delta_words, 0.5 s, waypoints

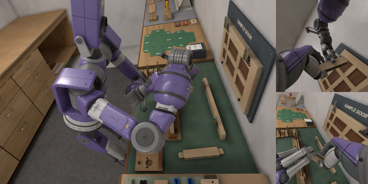R 100 566 645, -25 96 10, 75 12 65, 14, tips 15 31 124, 24 61 126, 7 61 125, -10 40 59. L 65 562 674, 94 20 27, -23 97 10, 26, tips 15 -24 124, 23 -65 126, 6 -65 125, -10 -43 56. Base. Camera 908, -13 67 73, 98 19 0

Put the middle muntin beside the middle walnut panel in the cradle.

R right 0 close 14t502523491i498487496m499490496r500501498 L left 28 up 6 near 3 ccw 1 open 15t500506500i500490500m500491500r500502508 B500500500
